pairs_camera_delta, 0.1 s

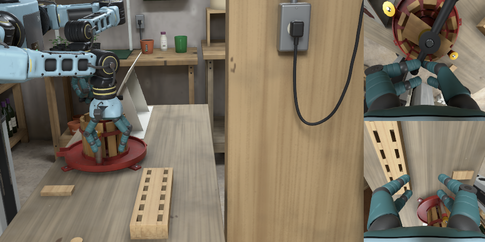R -194 64 1128, 3 94 33, -100 1 6, 53, tips 18 -35 131, 19 34 131, -19 35 131, -19 -34 131. L -311 -70 1381, 4 94 33, 53 26 -81, 0, tips 1 1 133, 19 -13 105, -19 -12 106, -19 13 106. Base. Camera 596, -3 -94 -33

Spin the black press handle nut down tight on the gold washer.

R: position x=+0 y=+0 z=+0 rotation rx=-0.1 ry=+0.0 rz=+0.0 thumb thumb_x=+0 thumb_y=+0 thumb_z=+0 index index_x=+0 index_y=+0 index_z=+0 middle middle_x=+0 middle_y=+1 middle_z=+0 ring ring_x=+0 ring_y=+0 ring_z=+0 | L: position x=+10 y=-15 z=+44 rotation rx=+0.2 ry=-0.2 rz=+0.6 thumb thumb_x=+0 thumb_y=-1 thumb_z=-1 index index_x=+0 index_y=+0 index_z=+0 middle middle_x=+0 middle_y=+0 middle_z=+0 ring ring_x=+0 ring_y=+0 ring_z=+0 | base forward=+0 left=+0 turn_left=+0.0
